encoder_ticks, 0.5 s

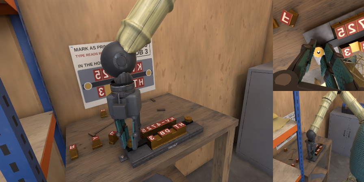R joints 135 -1 48 116 -51 -42 119, 533 147 58, 0 1 -100, -60 -80 0, 22. Torso joints 596. Base. Camera 210 240 316, 88 -36 -32, -41 -91 -11
3580,2036,2599,3370,1464,1573,3400,22,596,0,0,2048

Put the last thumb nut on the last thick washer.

3525,2079,2647,3370,1385,1513,3102,37,597,0,0,2048
